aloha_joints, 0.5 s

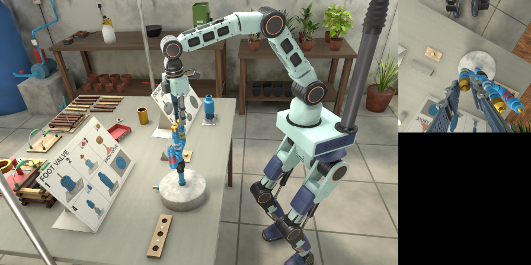R joints 4 29 -1 73 1 78 162, 583 -42 336, 0 0 -100, -23 97 0, 24. Torso joints 362. Base. Camera 801 896 915, -25 -79 -56, -94 34 -6
[0.062, 0.511, -0.025, 1.265, 0.016, 1.367, 2.827, 0.17, 0.362, 0.000, 0.000, 0.000]

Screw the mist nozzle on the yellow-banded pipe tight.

[0.100, 0.515, 0.030, 1.260, -0.012, 1.368, 2.740, 0.28, 0.364, 0.000, 0.000, 0.000]
